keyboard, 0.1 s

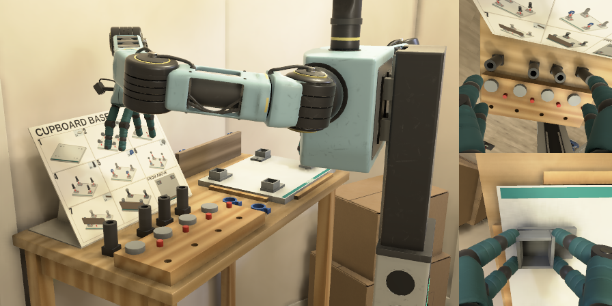R 275 496 1718, 0 100 -1, -54 -1 -84, 34, tips 19 -25 130, 19 25 131, -19 25 131, -19 -25 130. L -229 304 1218, 0 100 0, 38 0 92, 112, tips 19 66 131, 19 -66 131, -19 -66 131, -19 66 131. Base. Camera 512, 0 27 96, 100 0 0

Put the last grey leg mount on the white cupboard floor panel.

R> f3 x15
